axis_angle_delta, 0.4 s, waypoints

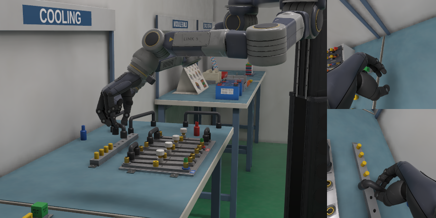R 554 -213 100, 1 0 -100, 96 28 0, 12, tips 15 33 125, 24 60 125, 6 60 125, -10 40 59, -21 41 53. L 622 186 198, 0 0 -100, -100 1 0, 26, tips 15 -26 124, 24 -67 126, 7 -68 126, -9 -40 65, -22 -38 59. Base. Camera 788 1361 440, -24 -95 -18, -97 25 0

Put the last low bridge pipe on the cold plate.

right position: -7.5 6.7 1.2; rotation: 0.01 0.01 -1.00 15.4; gripper: 0.0; thumb: 0.1 0.9 -0.3; index: -0.1 -0.5 -0.2; middle: 0.0 -0.4 -0.2; ring: 0.0 0.1 -0.1; little: 0.1 0.0 0.0
left position: 0.0 0.0 0.0; rotation: -0.99 0.11 0.02 0.1; gripper: 2.6; thumb: 0.0 -0.1 0.0; middle: 0.0 0.0 0.0; ring: 0.0 0.0 0.0; little: 0.0 0.0 0.0
base: 0.0 0.0 0.0
